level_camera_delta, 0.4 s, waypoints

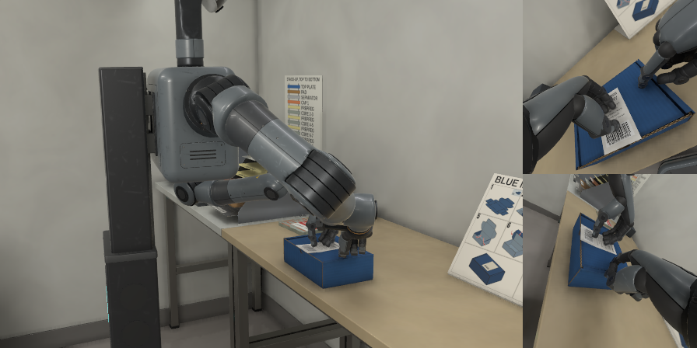R 213 476 1338, 2 99 16, 12 -16 98, 0, tips 35 77 94, 30 110 121, 6 40 65, -13 38 59. L 156 457 1468, -8 100 -3, -90 -9 -43, 22, tips 16 -27 123, 25 -64 124, 6 -66 124, -14 -67 121. Base. Camera 1344, 0 18 98, 100 2 0

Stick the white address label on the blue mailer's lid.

R500506500495501500500t500499500i500499500m500500501r500500500 L501496501500501500509t501503500i501489501m500497500r500497500 B500500500
